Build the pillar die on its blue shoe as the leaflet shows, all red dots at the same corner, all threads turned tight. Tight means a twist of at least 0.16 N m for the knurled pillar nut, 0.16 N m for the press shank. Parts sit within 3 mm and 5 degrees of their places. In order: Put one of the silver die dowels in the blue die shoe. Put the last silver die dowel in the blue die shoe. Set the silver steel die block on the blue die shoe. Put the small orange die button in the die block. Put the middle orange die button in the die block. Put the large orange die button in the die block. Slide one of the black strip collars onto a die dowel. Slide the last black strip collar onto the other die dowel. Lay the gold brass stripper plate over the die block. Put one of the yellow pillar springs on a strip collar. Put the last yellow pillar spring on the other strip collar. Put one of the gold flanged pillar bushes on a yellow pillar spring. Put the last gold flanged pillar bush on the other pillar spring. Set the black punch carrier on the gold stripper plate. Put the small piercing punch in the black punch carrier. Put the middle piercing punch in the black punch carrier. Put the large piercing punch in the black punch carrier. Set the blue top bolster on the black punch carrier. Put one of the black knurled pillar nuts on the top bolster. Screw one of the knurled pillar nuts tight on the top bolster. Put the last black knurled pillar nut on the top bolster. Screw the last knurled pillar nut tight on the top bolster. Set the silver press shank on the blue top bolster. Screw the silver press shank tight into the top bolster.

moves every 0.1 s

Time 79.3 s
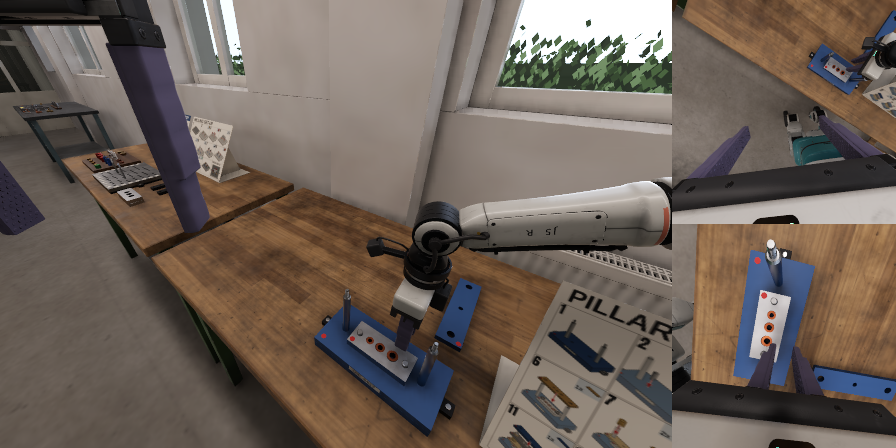C533 R534616322499600500556500583029e600524290 L453528292500600500600500503128e397482248

R546496540501496501500
R550497540501496501500
R553498537501496501500
R557498528501496501500
R560497518502496501500
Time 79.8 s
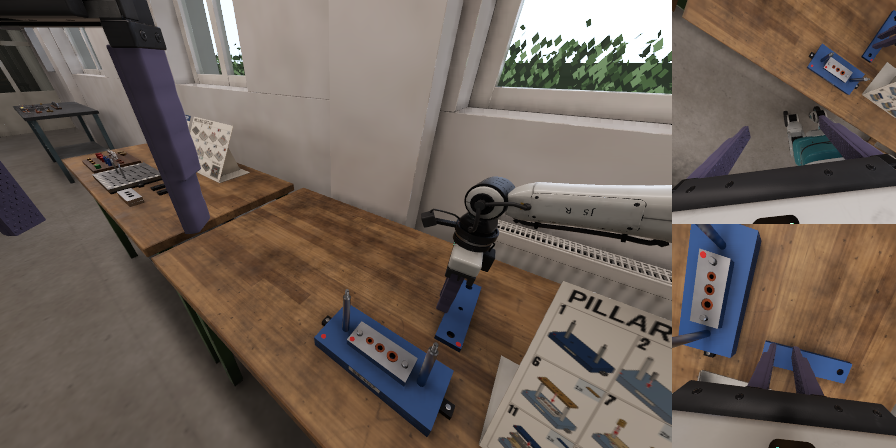C533 R560614343496600501550501587029e609528284 L453528292500600500600500503128e396482248

R563497506502495501500
R564497495502495501500e528503471
R562497487502495502500e528502467
R560497482501495502500
R559497476500495501500
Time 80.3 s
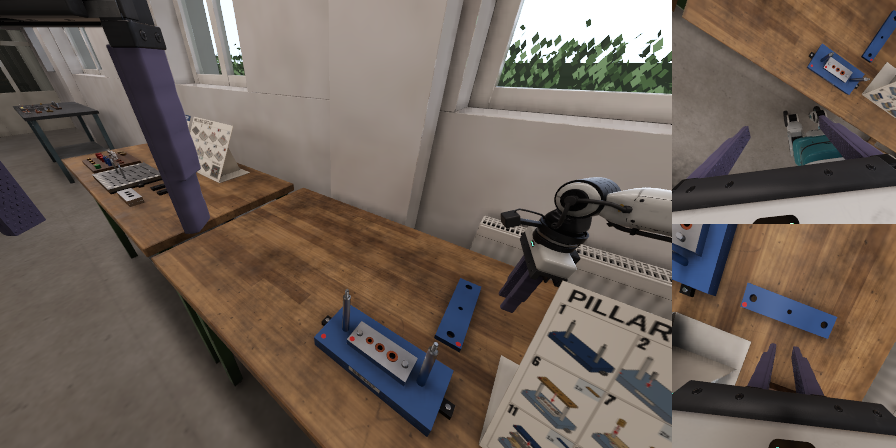C533 R598612341492600503541500591029e624531268 L453528292500600500600500503128e396482248

R557496472501495501500
R556497468501495501500
R555498466500495501500
R554498466500495502500
R554497466500495502500
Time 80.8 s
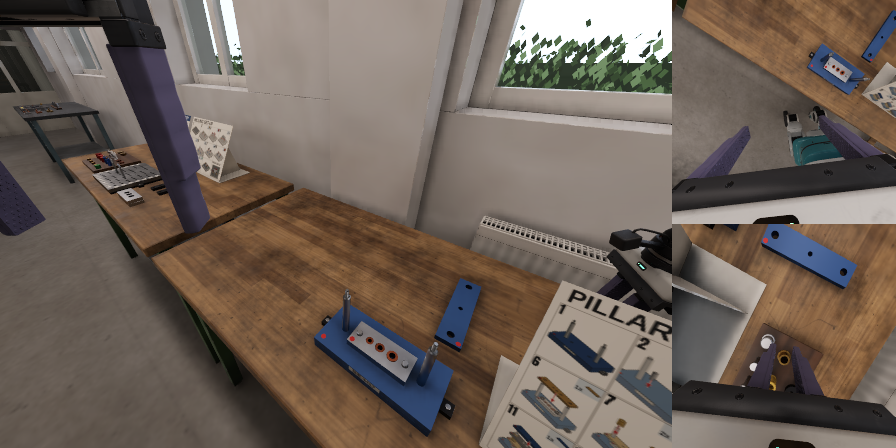C533 R625611326488599504533500594029e635537246 L453528292500600500600500503128e396482248

R554497465500496501500
R553498465500496501500
R552499466500495501500
R550500468500495501500
R541504473500496501500
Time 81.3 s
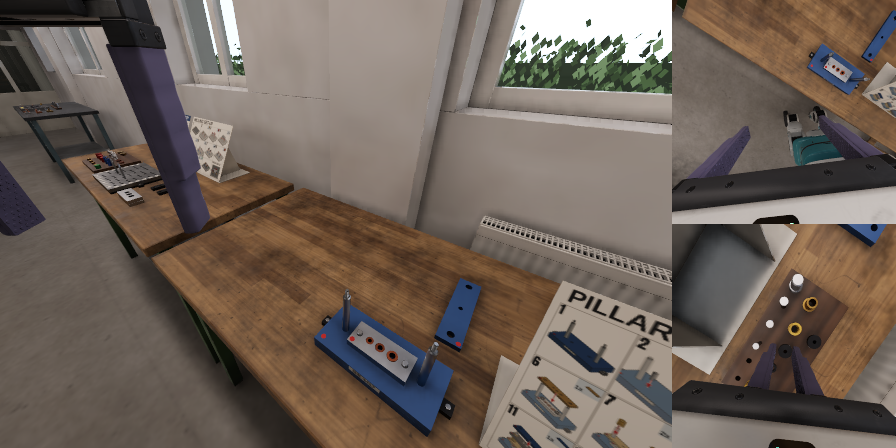C533 R657610305484599504524500597029e637541234 L453528292500600500600500503128e396482248

R531509480
R518514489500499500500
R508516495
R502513499
R500508500
